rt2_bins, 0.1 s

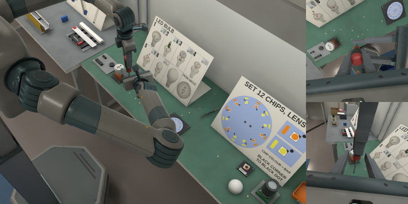R 519 -111 229, 31 86 -40, 94 -34 0, 52. L 521 -107 266, 0 0 -100, -34 -94 0, 29. Base. Camera -62 -924 1277, 41 45 -79, 74 -67 0

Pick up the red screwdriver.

0 128 128 128 128 128 128 152 128 128 128 128 128 128 255 128 128 128
